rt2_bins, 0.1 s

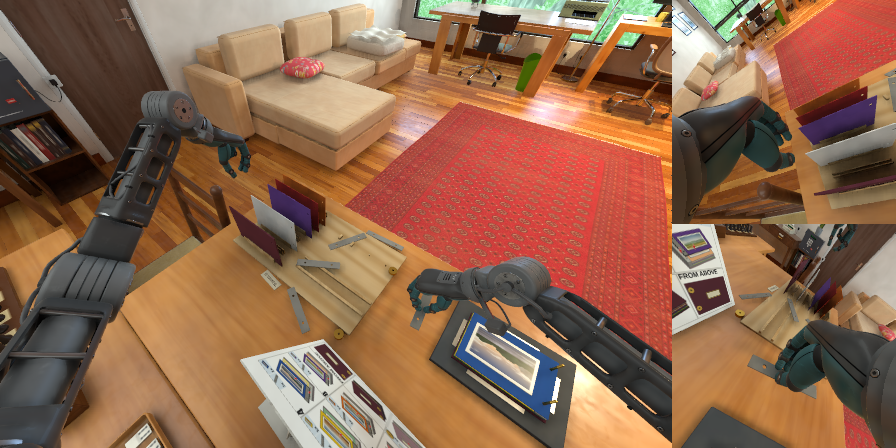R 540 -72 93, -6 1 -100, 25 97 0, 5, tips 15 37 124, 23 54 124, 7 60 125, -10 42 56. L 677 494 236, -6 -1 -100, -99 13 6, 20, tips 15 -29 124, 24 -64 125, 6 -65 125, -10 -40 66. Base. Camera 233 28 667, 62 24 -75, 36 -93 0

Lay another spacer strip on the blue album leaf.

0 124 110 131 127 128 127 255 128 128 128 128 128 128 128 128 128 128 128 128 139 114 121 128 127 123 202 128 128 128 128 128 128 128 128 128 128 128 128 128 128 128
